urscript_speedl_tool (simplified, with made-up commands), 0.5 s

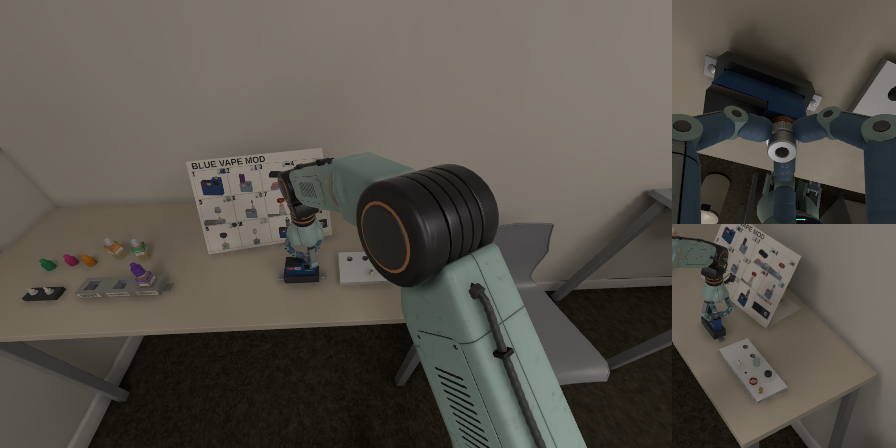R -79 561 451, 0 100 -1, 99 0 -12, 19, tips 0 -18 132, 15 8 132, -15 9 132. Camera 1498, 0 69 73, 100 0 0

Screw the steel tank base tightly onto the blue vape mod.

speedl(in_tool([0.000, 0.001, 0.000, 0.00, 0.01, 1.19]), a=5)
rq_move(247)
set_thumb([0.000, 0.000, 0.000])
set_index([0.001, 0.003, 0.003])
set_middle([0.000, -0.002, 0.000])
